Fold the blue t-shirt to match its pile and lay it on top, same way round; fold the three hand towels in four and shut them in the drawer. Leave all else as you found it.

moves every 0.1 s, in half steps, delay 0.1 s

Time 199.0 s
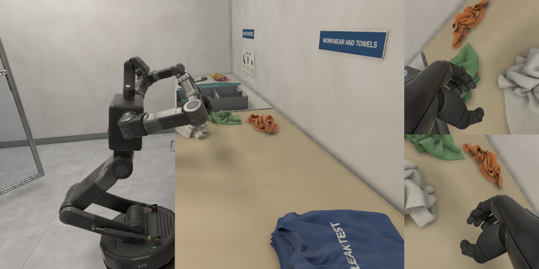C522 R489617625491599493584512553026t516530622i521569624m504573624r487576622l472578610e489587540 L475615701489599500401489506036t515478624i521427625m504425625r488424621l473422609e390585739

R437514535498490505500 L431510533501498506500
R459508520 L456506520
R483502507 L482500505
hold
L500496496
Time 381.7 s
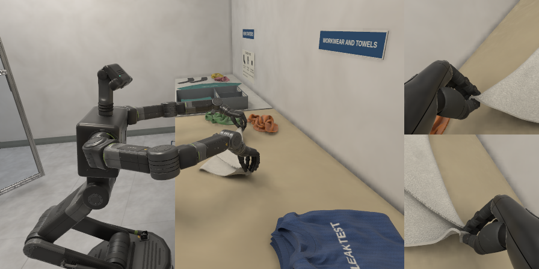C522 R544648513507599507574490567000t515537625i521551626m504552626r488547622l472549609e466597440 L556648635540588476425547547000t514461624i522448626m504452625r488453622l473451609e444614647

R530506493503502496500 L521502493493494488500
R531506494503500496500 L521504493493494488500
R532508492503500496500 L519506494494492489500
R531506494503500496500e511510519 L518504492494494489500
R519502497 L511502494496496493500
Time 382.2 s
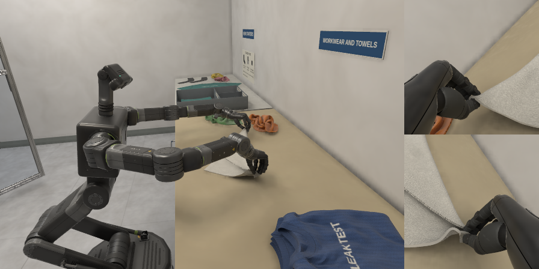C522 R553650511510599509574487566000t515537625i521551626m504552626r488547622l472549609e468600444 L562649634549583474427556540000t514461624i522448626m504452625r488453622l473451609e446619642

hold
hold
hold
hold
hold
hold
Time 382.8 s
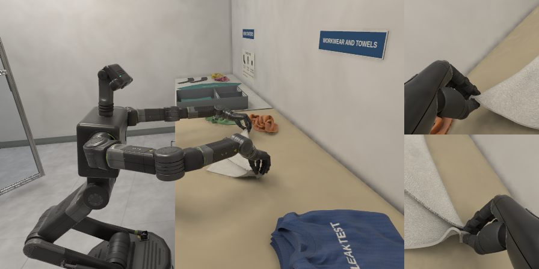C522 R554651511510599509574486566000t515537625i521551626m504552626r488547622l472549609e468600445 L563650634551582473428557539000t514461624i522448626m504452625r488453622l473451609e447619642

R496498500 L497496499
hold
R497496499
hold
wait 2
L493488499501498502500t505470485i497520491m500506496r500498500l499498500
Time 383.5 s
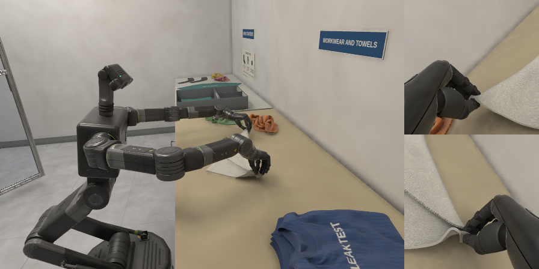C522 R554650511510599509574486566000t515537625i521551626m504552626r488547622l472549609e468600445 L563650634551582473428557539000t514461624i522448626m504452625r488453622l473451609e447619641

L488480500502496504500t502488494i498504497m500494499r500493500l498489501
L486474499502496504500t501510500i499487500m500483501r499476502l497480501
L486476499502494504500t501519501i500482500m500478502r500474501l500479500
L487478498503494505500t501522501i500482499m500482500r500484499l501487499
L488478500503496505500t500512500m500490499l501492499e492474514
